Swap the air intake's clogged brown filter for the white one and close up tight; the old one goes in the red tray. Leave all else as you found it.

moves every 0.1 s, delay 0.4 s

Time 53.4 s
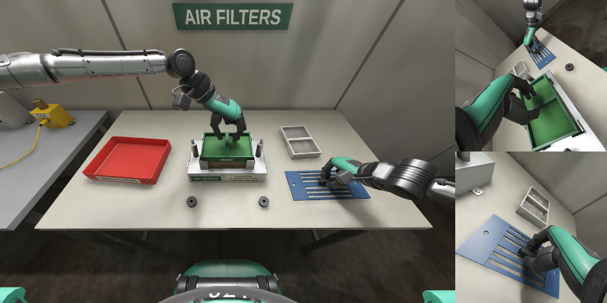C551 R582619313500600500500500600007t515535624i524557625m507557625r490543556l478542550e626544220 L499588334500600500400500500027t515475624i524432626m506432625r490459566l478461560e407527290 E500541

hold
L500500500
hold
L500504500t500499500i500502499
L499513500t501494499i499504499m500502500r500500499e501502501
L499519500t500497500i500503500r499500500
L499519500t500493500i500507500m500507500
L500514500t500492500i500504500m500510500
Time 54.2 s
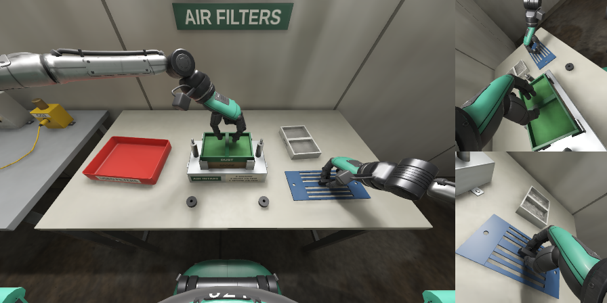C551 R582619313500600500500500600007t515535624i524557625m507557625r490543556l478542550e626544220 L499588334500600500400500500027t515475624i524432626m506432625r490459566l478461560e407527290 E500541

Lt500497500i500505500m500504500
Lt500497500i500504500m500504500
Li500501500m500501500
Lt501494498i499502499m500504499r501500498l501500498
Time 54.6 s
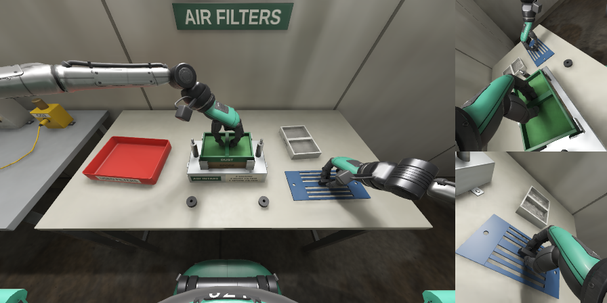C551 R582619313500600500500500600007t515535624i524557625m507557625r490543556l478542550e626544220 L499595334500600500400500500016t515469624i524438625m506437625r490460566l478461560e407529291 E500541

Lt501489496i499504498m499505497r501500497
Lt501489496r500500497l501500497
L500500500t501489496i499505498m499506497r500500497
Lr500500497l501500498
